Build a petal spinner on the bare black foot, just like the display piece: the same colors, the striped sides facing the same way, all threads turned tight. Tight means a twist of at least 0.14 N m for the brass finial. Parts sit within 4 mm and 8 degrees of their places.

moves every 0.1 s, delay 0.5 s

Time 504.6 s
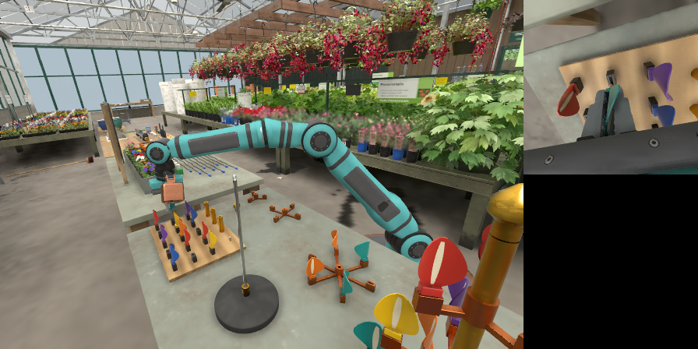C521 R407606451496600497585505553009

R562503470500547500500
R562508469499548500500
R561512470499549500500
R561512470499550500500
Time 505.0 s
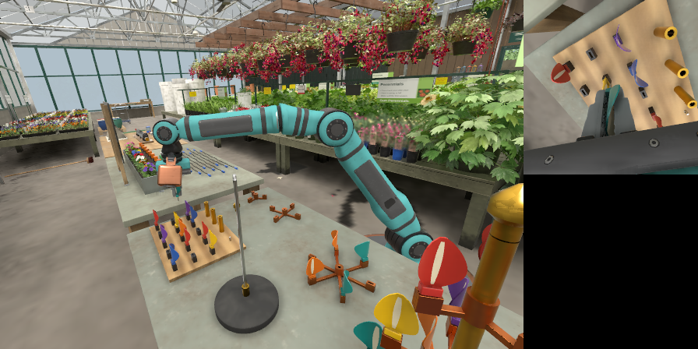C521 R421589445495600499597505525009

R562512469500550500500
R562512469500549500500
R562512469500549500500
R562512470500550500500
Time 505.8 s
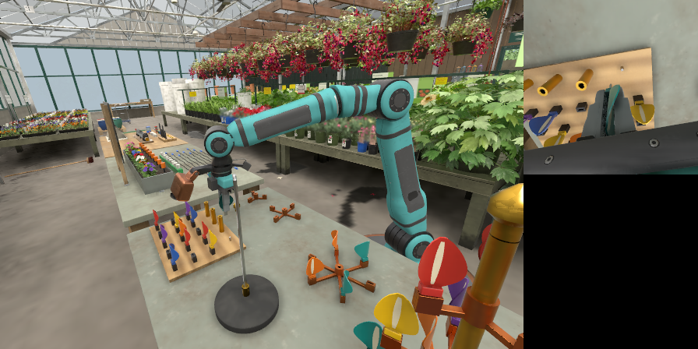C521 R468596423498600504552505414009

R561512469500539500500
R561512469500532499500
R560512469500523499500
R556511471499516499500
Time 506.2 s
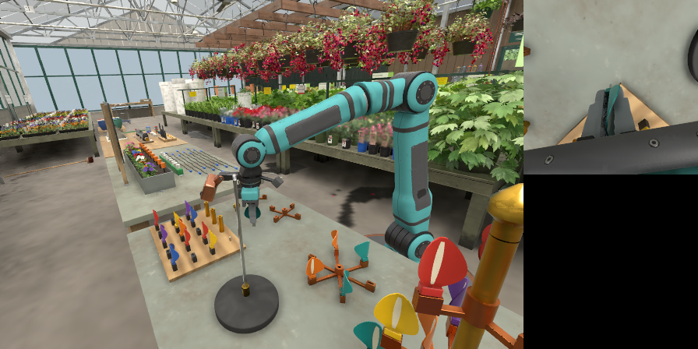C521 R491602412500600505488505401009

R546509477499508500500
R534506483
R519503491
hold
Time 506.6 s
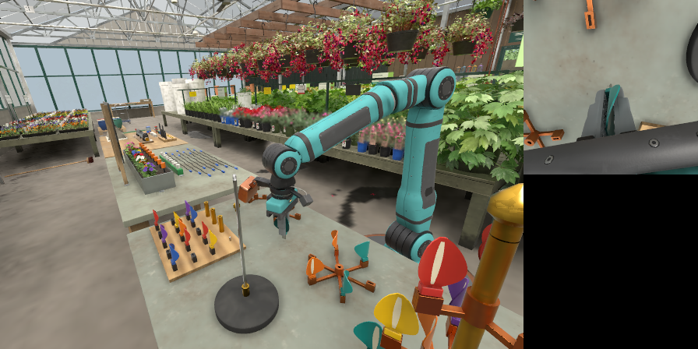C521 R515607401502600504442505419009

R501499499500500499500
R500499500
hold
R501502500
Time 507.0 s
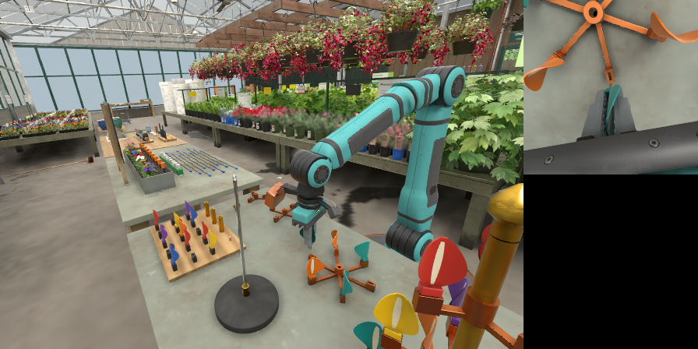C521 R531611394502600504434504425009

R501507500
R501511499
R501512500
R501511500
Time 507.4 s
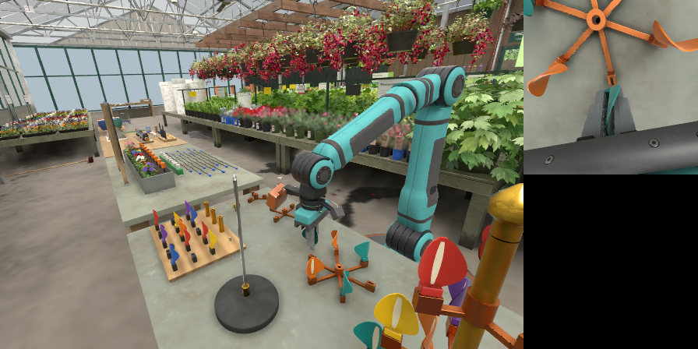C521 R532611393504600504434505425009

R501511500
R501510500
R501510500
R501508501
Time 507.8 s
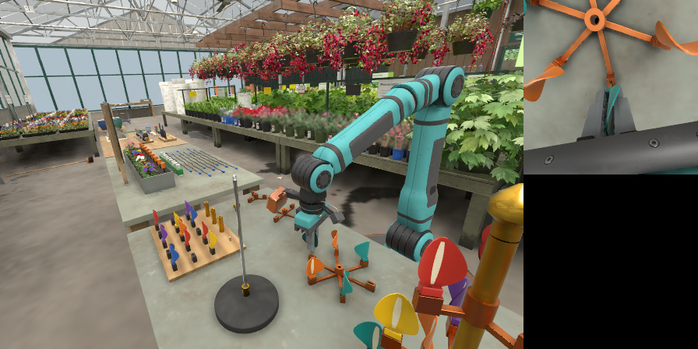C521 R532614393504600504434505425009

hold
hold
hold
R501499500500500500517
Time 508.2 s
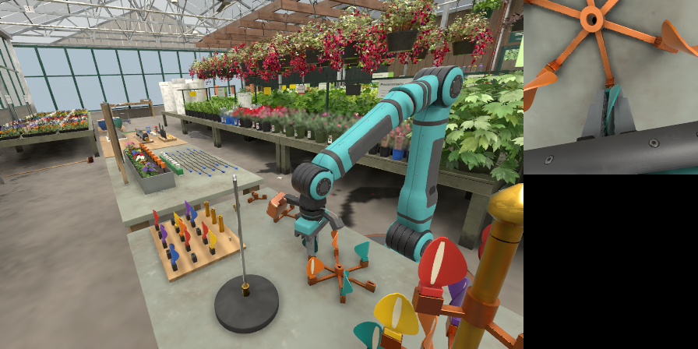C521 R532619393503600504434505425009

hold
hold
R501499500
R501494500
R501484500
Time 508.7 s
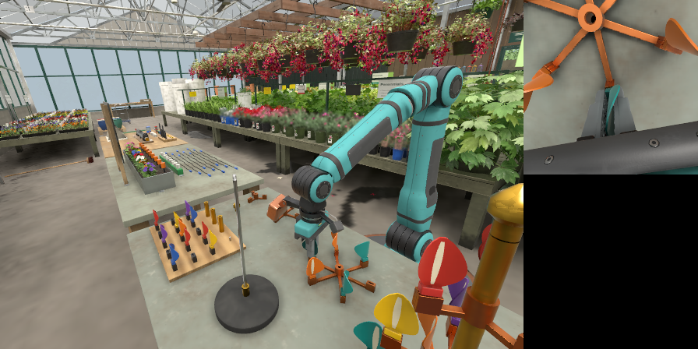C521 R532621393503600504434505425009

R501471500
R501462500
R495460502
R485463506
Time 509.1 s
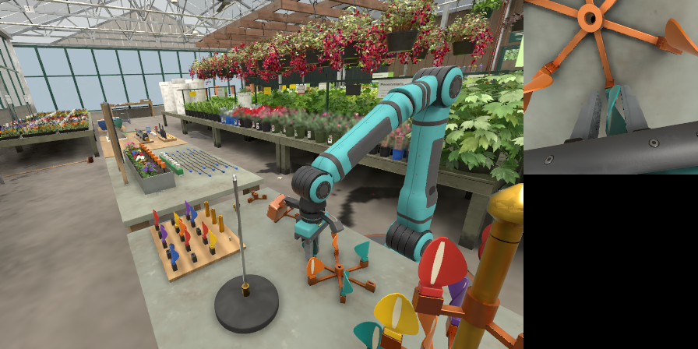C521 R532621393504600504434505425026

R470471511500501500503
R454478516499502501500
R442485520499503501500
R437490522499505501500
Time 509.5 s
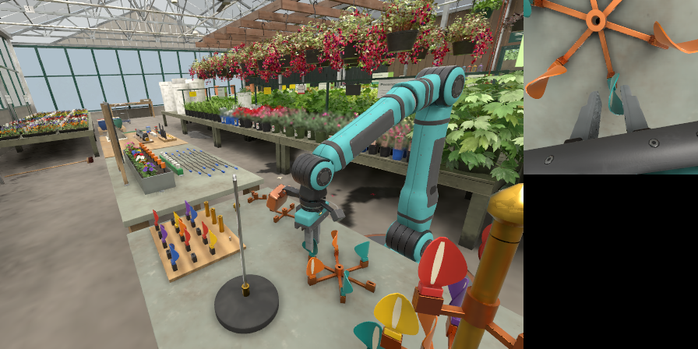C521 R532610393503600504434505425026

R436493522499506502500
R436495522499506503500
R436495522499506503500
R436496521499506502500
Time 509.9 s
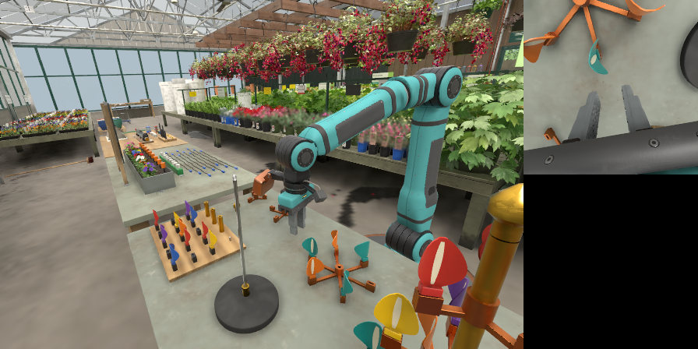C521 R518599397503600503433504426029

R436496521499507502500
R436496522499507502500
R436495522499506503500
R436495522499506503500
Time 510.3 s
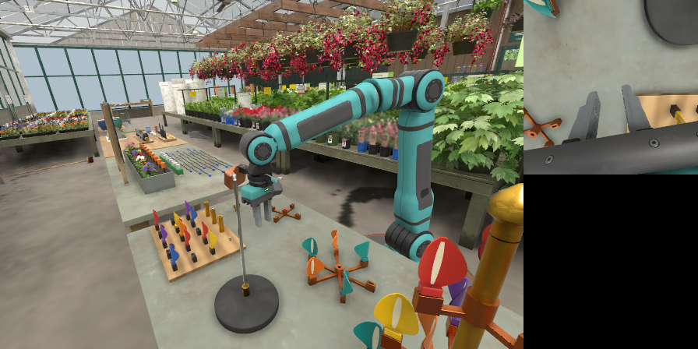C521 R493597404501600501428502431029

R436495521499506503500
R436496521499506502500
R437498521499504502500
R440501521500503502500
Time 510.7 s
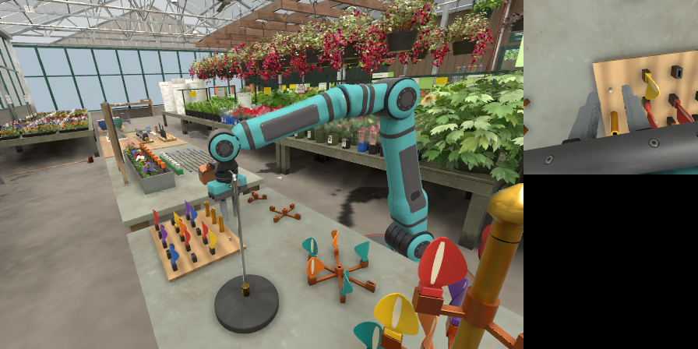C521 R468596411500600499422499438029

R451505517
R466510512500501501500
R482509506
R493505503
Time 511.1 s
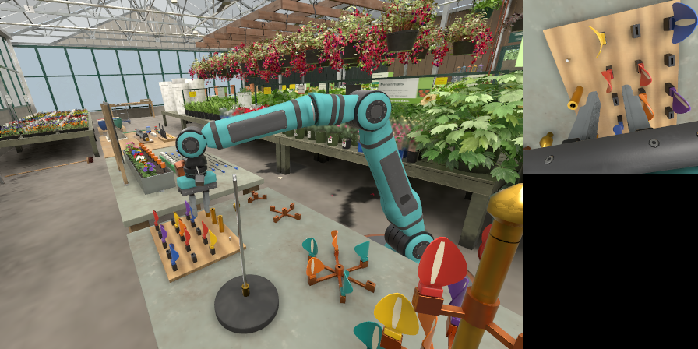C521 R443595419497600498417497444029

hold
hold
hold
hold
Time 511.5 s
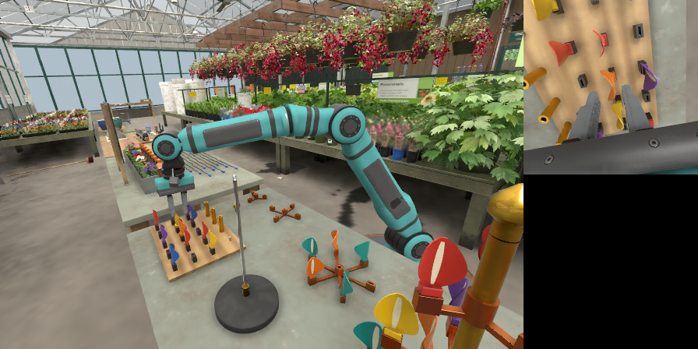C521 R425598424497600497416496445029

R502498500
R502497500
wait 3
R501506500
R501515500
R501527500
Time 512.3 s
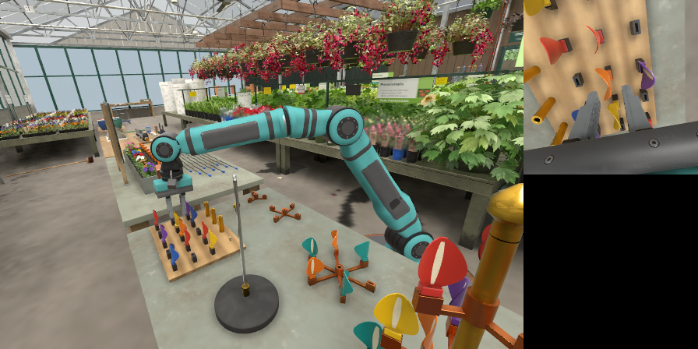C521 R424599424496600497416495446029

R501532500
R501531500
R501527500
R502520500
R501514500
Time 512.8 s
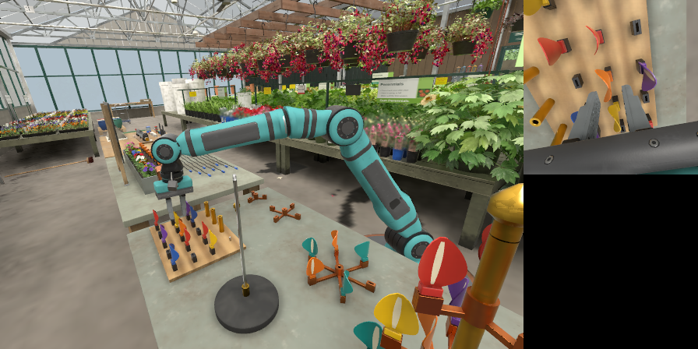C521 R424601424496600497416495446029

R502507501
R501502501500500500471
hold
hold
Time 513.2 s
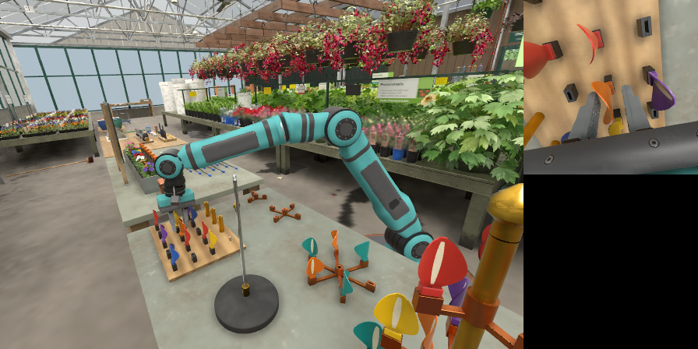C521 R424613424496600497416495446029

hold
R501497500
R501490500
R502481500
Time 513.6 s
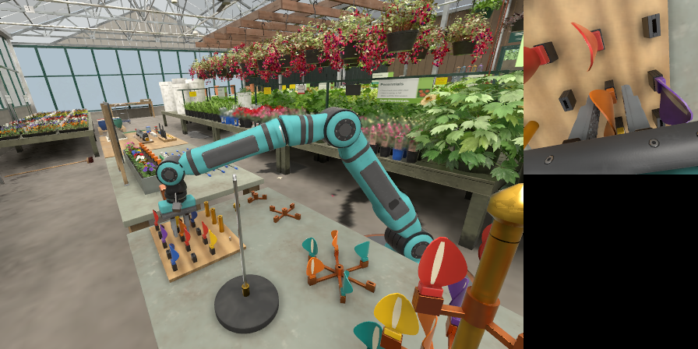C521 R424618424496600497416495446019

R504468499
R508459497
R519452491
R533452485500499500500
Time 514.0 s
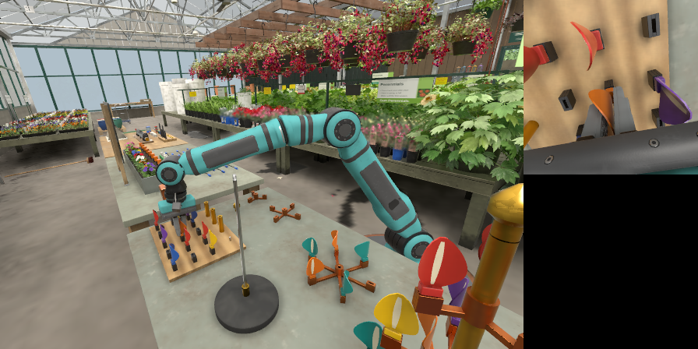C521 R424618424496600497416495446009

R548460479500498500500
R557472474500497500500
R562484471500497500500
R564491471500496500500
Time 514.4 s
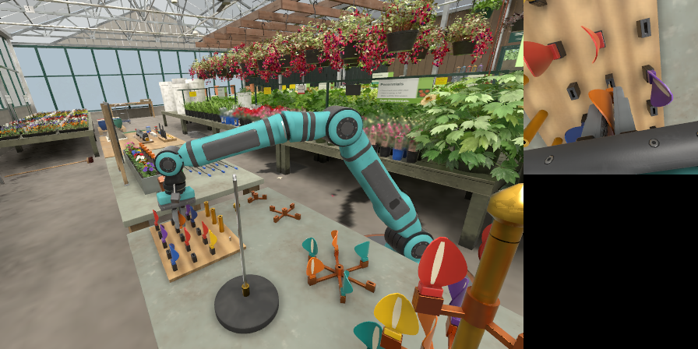C521 R425608424496600497416495446009

R564496471500496500500
R565498471500496499500
R564499470500496499500
R565499470499495499500
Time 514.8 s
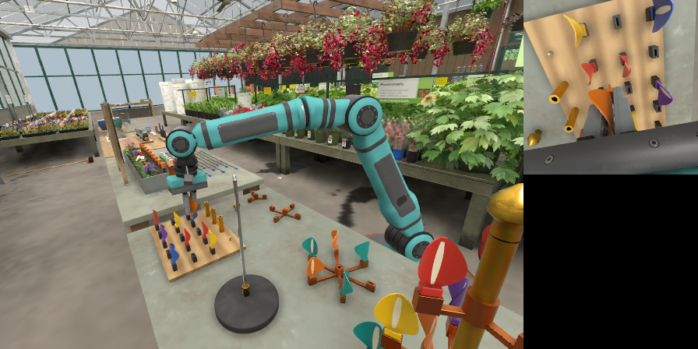C521 R441593417496600497417495444009

R565499470499495500500
R565499471499495500500
R565499470500496500500
R564499470500496499500
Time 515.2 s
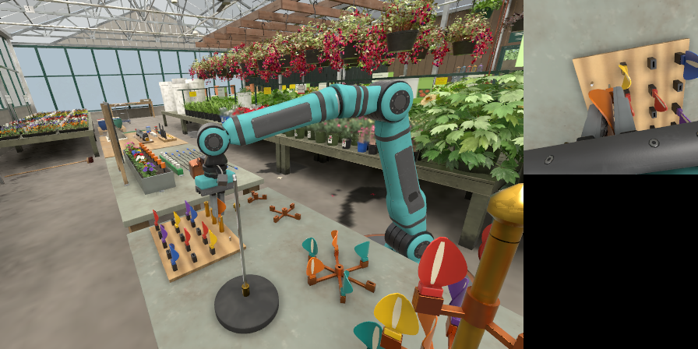C521 R465591407496600498420495440009

R564499470500495499500
R564499470499495499500
R565499470499495500500
R565499470499496500500
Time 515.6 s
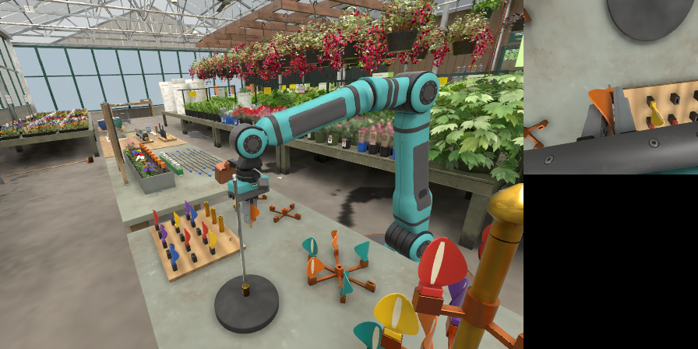C521 R490592396496600497424495435009

R565500470500496499500
R564503470500496499500
R563509470
R561516471499497499500
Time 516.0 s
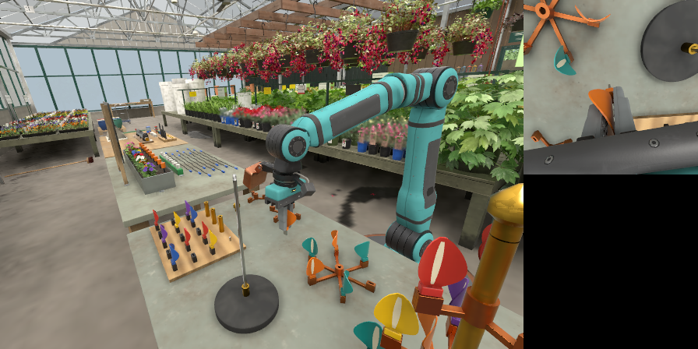C521 R515592386496600497428495431009

R554527475
R543536480
R528537487
R514531493
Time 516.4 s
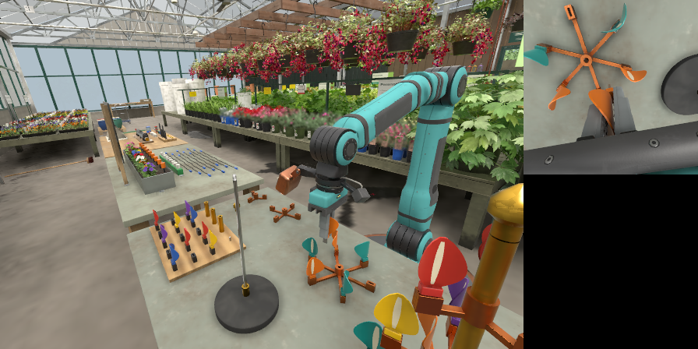C521 R539593375496600497432495427009

R505519498
hold
hold
hold
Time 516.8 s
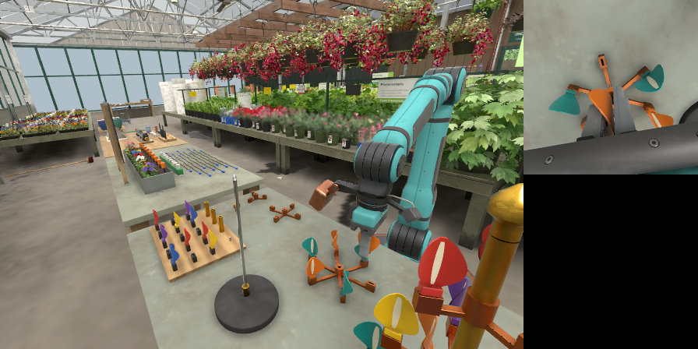C521 R560602367496600497434495425009

hold
hold
hold
R500500501
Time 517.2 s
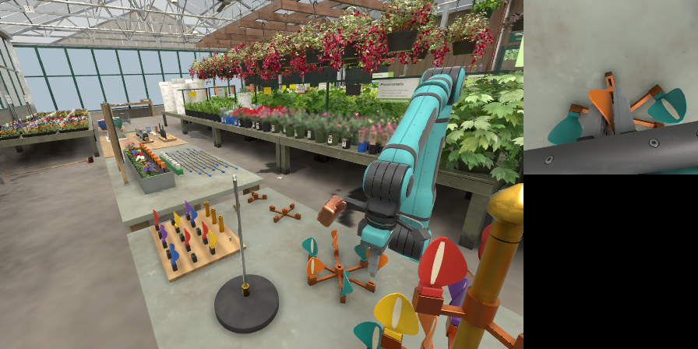C521 R564611365497600497434495425009

hold
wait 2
R500504500
R500510500
R500513500
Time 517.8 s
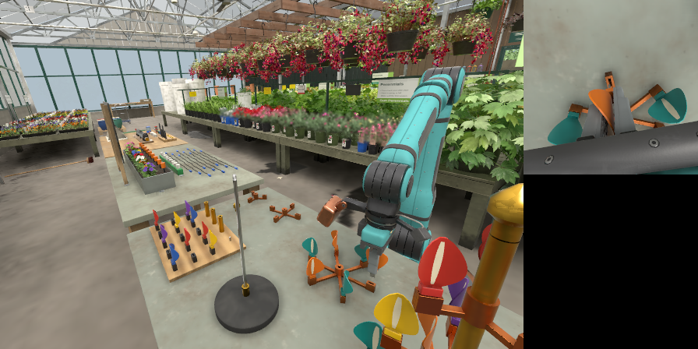C521 R564611365497600497434495425009

R501512500
R501511501
R500511501
R500511501
R501510500
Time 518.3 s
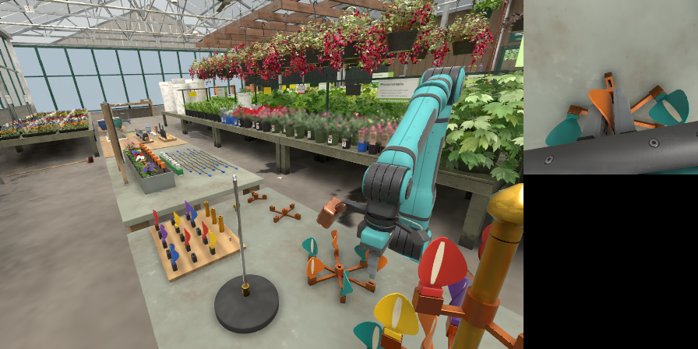C521 R564613365497600497434495425009

R501506500
hold
hold
R500501500500500500540
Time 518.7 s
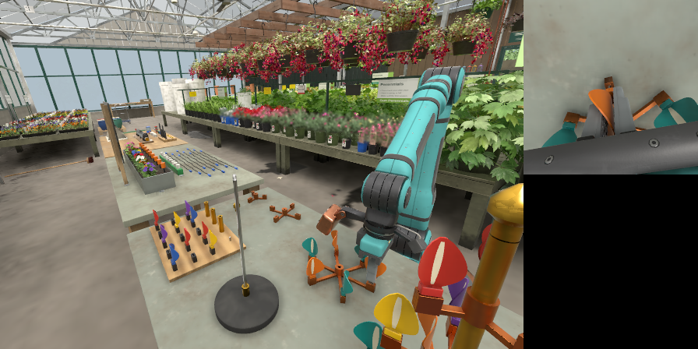C521 R564618365497600497434495425009

hold
hold
R501499501
hold
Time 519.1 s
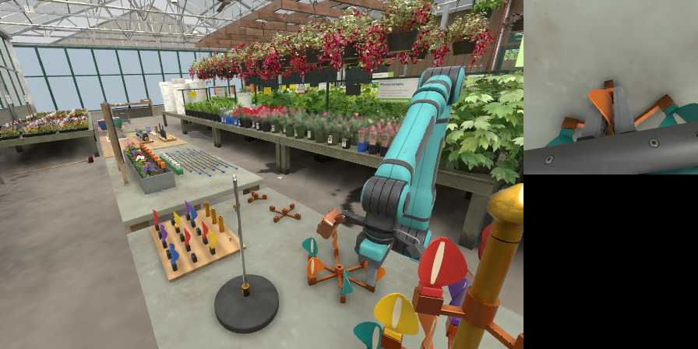C521 R564621365497600496434495425009

hold
R500499500502500502500
R500500500506500506500
R501502501512500511500
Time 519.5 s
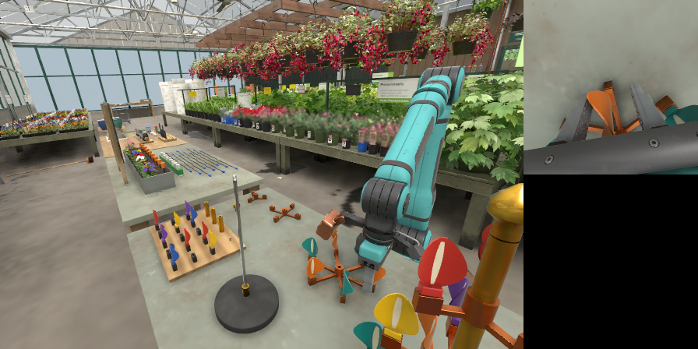C521 R564621365497600497434495425049

R501503501517500516500
R501504501520500519500
R500504500522500521500
R500504501522500521500
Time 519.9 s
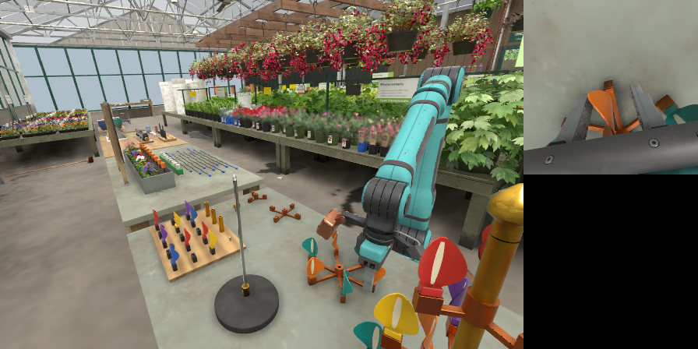C521 R564621365495600498434496425049

R500504500522501521500
R500502501520501519500
R500501500516501515500
R500500500510500510500
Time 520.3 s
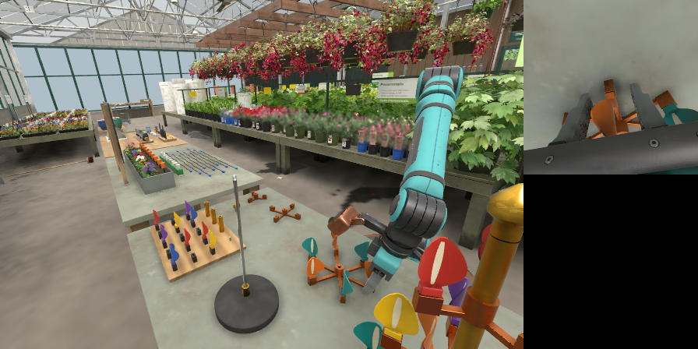C521 R564623365474595519435497424049

hold
R501500501501500501460
R501499502500500500460
R500499501500500500460
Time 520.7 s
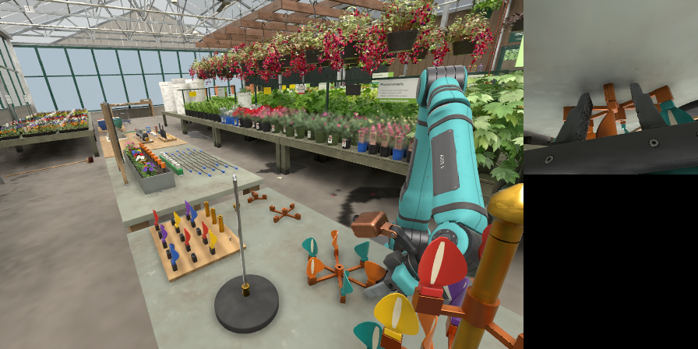C521 R564624365450575543434500425049

R500499501
hold
hold
R500495501
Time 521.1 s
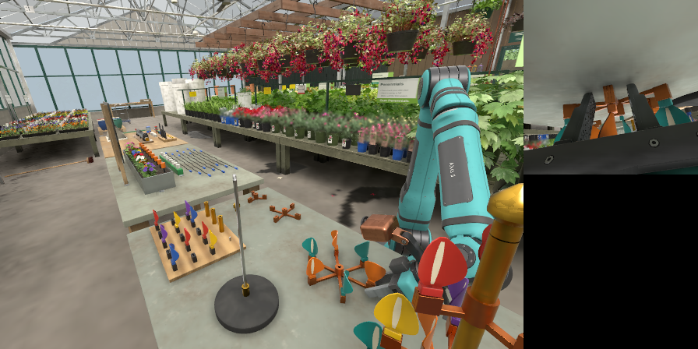C521 R564624365446569547434500425030

R500487501
R501475501
R501462501
R500453500501499501500
R500447500501498501500
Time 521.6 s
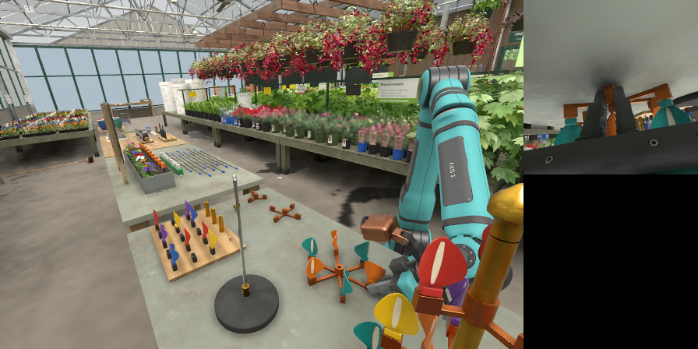C521 R564624365446569547434500425011

R500445500501496501500
R500444500501495501500
R499444500501495501500
R499444500500494501500
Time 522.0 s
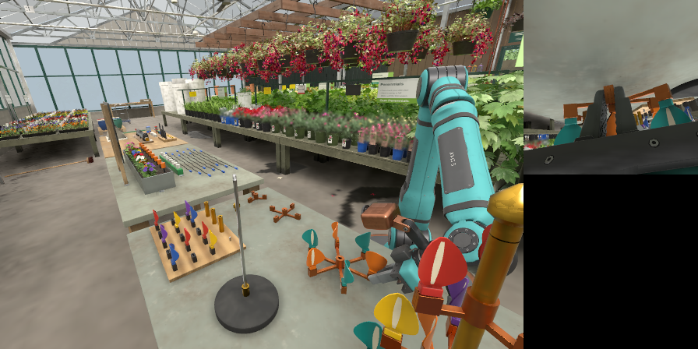C521 R564615365446570547434500425011

R499444500500494501500
R499444500500493501500
R496445499501493501500
R493445499501493501500
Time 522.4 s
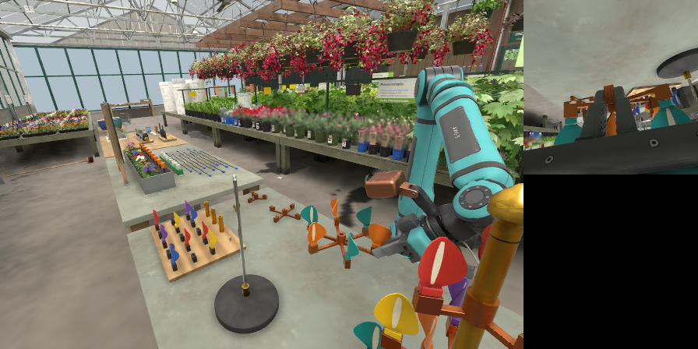C521 R564594365444570544438500421011

R488446499500494501500
R484447498500494501500
R478450497500493501500
R472453496501493501500
